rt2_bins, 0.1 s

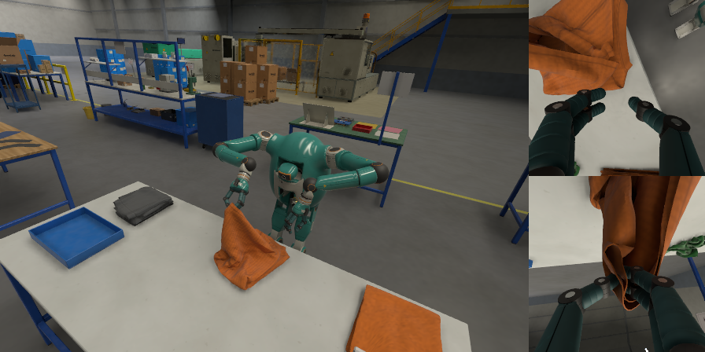R 642 -39 266, 77 11 -63, -8 99 7, 0, tips 0 -4 141, 12 6 144, -12 7 144. L 468 203 149, 26 -14 -96, -83 47 -29, 31, tips 0 25 146, 12 -23 146, -12 -24 146. Base. Camera 1376 555 909, -77 -45 -45, -52 85 5

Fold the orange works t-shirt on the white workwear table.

0 130 128 132 127 132 127 255 128 128 128 128 128 128 128 128 128 129 130 117 133 137 127 192 128 128 128 128 128 128 128 128 128 128 128 128
